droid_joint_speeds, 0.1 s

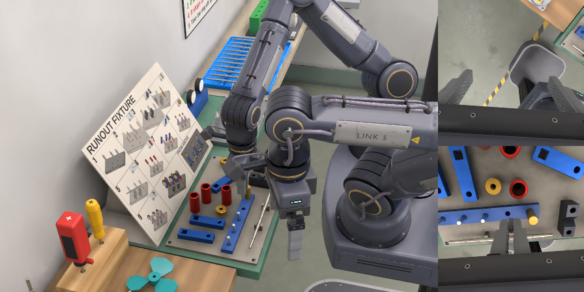R joints -26 54 22 100 -43 52 77, 371 82 883, 0 0 -100, -3 -100 0, 6. L joints -23 -31 -33 110 -36 93 16, 209 415 1110, 0 0 -100, 42 -91 0, 110. Torso joints 516. Base. Camera 102 1078 1775, 25 -76 -59, -96 -28 -4

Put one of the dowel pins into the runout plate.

[0.49, -0.41, 0.19, 0.24, -0.01, 0.15, -0.32, 1.00, 0.00, 0.00, -0.01, 0.01, 0.00, -0.01, 0.00, 0.00, 0.003, 0.000, 0.000, 0.00]
